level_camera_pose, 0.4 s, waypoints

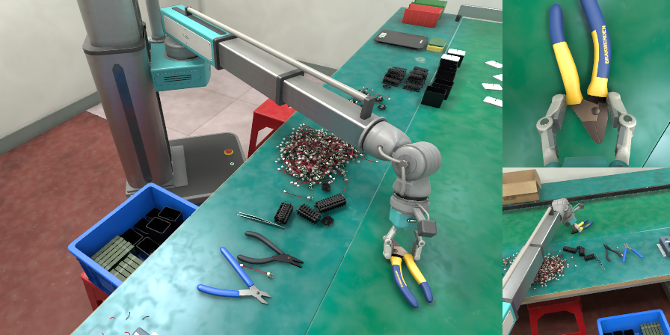R 301 580 408, -3 91 -42, -100 -1 6, 44. Camera 1343, 0 65 76, 100 1 0
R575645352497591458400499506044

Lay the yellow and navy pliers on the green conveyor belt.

R575645352497591458400499506057
